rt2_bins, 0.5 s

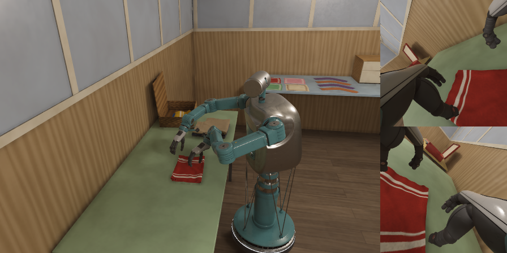R 614 -59 95, 13 11 -98, 66 73 18, 68, tips 15 5 124, 21 88 125, 4 88 125. L 512 98 95, 21 7 -98, -77 -60 -21, 68, tips 15 -6 125, 21 -88 125, 4 -88 125. Base. Camera 623 1562 1040, -5 -90 -43, -100 8 -3

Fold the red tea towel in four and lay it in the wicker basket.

0 130 152 117 116 147 188 75 128 128 128 128 128 128 128 128 128 107 108 117 111 140 177 76 128 128 128 128 128 128 128 128 128 128 128 128
